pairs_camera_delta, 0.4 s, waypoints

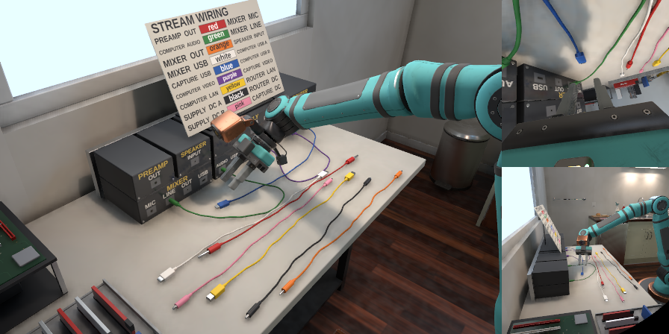R -56 36 1031, -65 76 2, 54 47 -70, 32. Camera 677, 0 -83 -56

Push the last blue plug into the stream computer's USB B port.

position x=-12 y=+52 z=+27 rotation rx=-0.2 ry=-2.3 rz=-1.6
